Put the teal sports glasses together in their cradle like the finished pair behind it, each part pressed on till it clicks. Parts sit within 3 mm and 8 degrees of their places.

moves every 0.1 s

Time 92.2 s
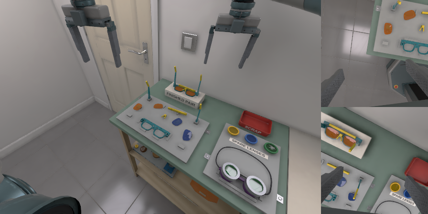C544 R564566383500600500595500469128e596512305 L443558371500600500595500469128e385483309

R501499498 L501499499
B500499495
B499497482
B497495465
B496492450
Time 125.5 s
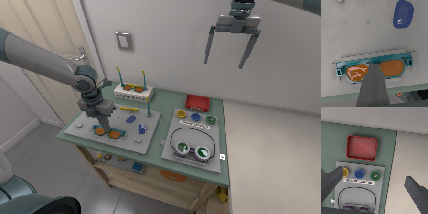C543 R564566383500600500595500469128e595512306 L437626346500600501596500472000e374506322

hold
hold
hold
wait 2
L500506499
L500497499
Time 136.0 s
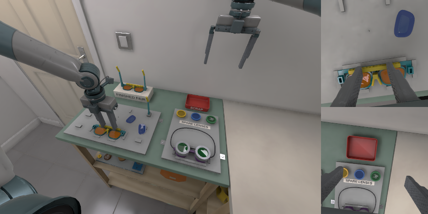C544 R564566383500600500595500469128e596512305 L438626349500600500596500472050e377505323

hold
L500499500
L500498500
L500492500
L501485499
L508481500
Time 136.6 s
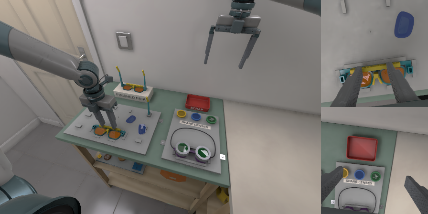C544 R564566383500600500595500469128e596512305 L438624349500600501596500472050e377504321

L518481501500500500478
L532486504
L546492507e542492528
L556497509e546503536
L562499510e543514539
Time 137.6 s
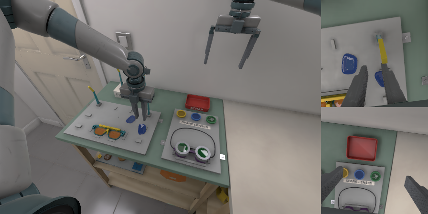C544 R564566383500600500595500469128e596512305 L475620357499600500596501472028e406506341

L524508521
L512506514
hold
L502500503
hold
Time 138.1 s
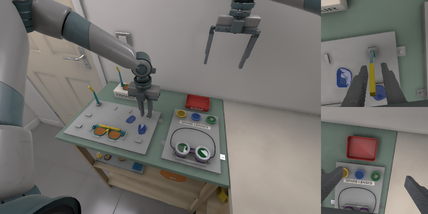C544 R564566383500600500595500469128e596512305 L481623363500600500596500472028e412509344

hold
hold
L502500505
L504501511
L506502518
L507501522
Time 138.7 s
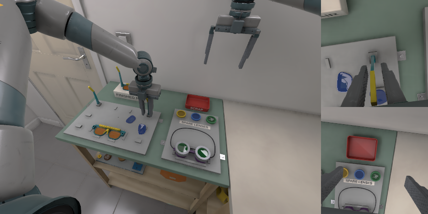C544 R564567383500600500595500469128e596512305 L482623366500600500596500472028e413510345

L506500519
L505499513e505510506
hold
L501499502
hold
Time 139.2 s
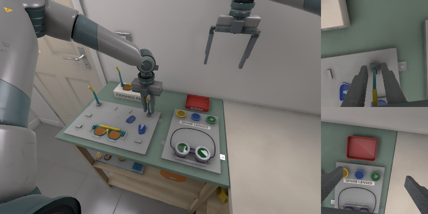C544 R564567383500600500595500469128e596512304 L484624372500600500596500472028e414512347

L500499499500500500472
hold
hold
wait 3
L501495499
L500490498
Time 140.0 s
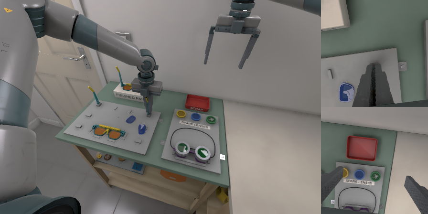C544 R564567383500600500595500469128e596512305 L484623372500600500596500472005e414512347

L495484493
L489481485
L478486472
L469493461
L462499453
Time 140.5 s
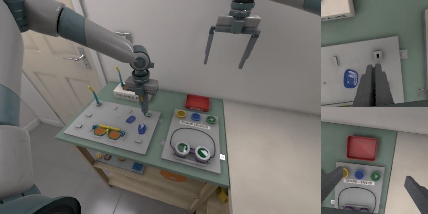C544 R564567383500600500595500469128e596512304 L478618365500600501596500472005e407508342

L460501450e459498480
L461502451e460501480
L464502455e463504481
L471502463
L480501472
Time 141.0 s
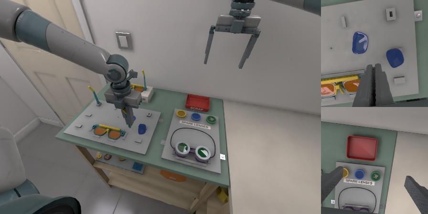C544 R564566383500600500595500469128e596512305 L462619347501600501596500472005e390507334

L489500483
hold
hold
L500499498
hold
hold
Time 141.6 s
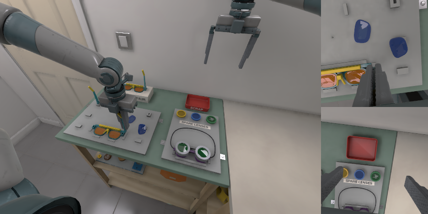C544 R564566383500600500595500469128e596512305 L459619343500600500596500472005e387507332

L494499497
L489500495
L488500494
L491500495
L495502497
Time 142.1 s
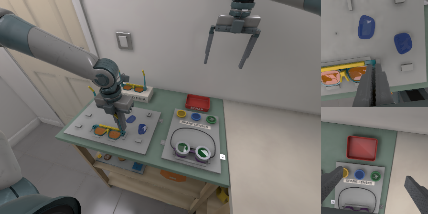C544 R564566383500600500595500469128e596512305 L456619342500600500596500472005e384508330

L498504498
L500506498
L501507498
L501509498
L500511499
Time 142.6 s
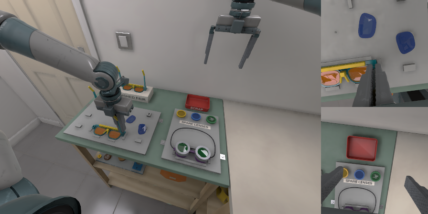C544 R564566383500600500595500469128e596512305 L455622342500600500596500472005e384509331

L500512499
L500514499
hold
L500515499
hold
